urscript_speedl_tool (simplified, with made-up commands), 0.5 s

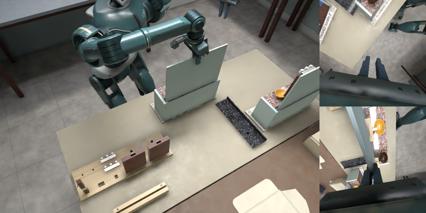R 160 681 742, 19 98 10, -48 0 88, 6. L 314 658 1045, -1 100 0, -81 0 59, 18. Base. Camera 1039, 0 81 59, 100 0 0

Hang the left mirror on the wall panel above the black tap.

right: speedl(in_tool([0.000, 0.000, 0.000, -0.01, 0.00, 0.00]), a=5)
right: rq_move(205)
left: speedl(in_tool([0.000, 0.000, 0.000, 0.00, 0.00, 0.00]), a=5)
left: rq_move(213)
set_base([0.000, 0.000, 0.000])
